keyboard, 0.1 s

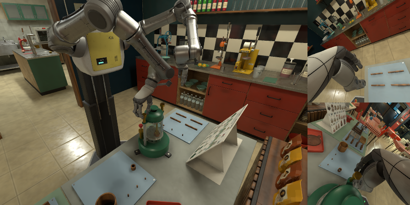R -50 415 628, 1 100 0, -74 1 -67, 21, tips 16 33 134, 26 70 135, 6 70 135, -11 44 69. L 192 347 899, 0 100 0, -29 0 -96, 33, tips 14 -26 134, 25 -75 136, 7 -75 135, -11 -44 72. Base. Camera 700, 0 48 88, 100 0 0

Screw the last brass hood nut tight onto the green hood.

R> e8 x15 ring 0 0 -1 L> x1
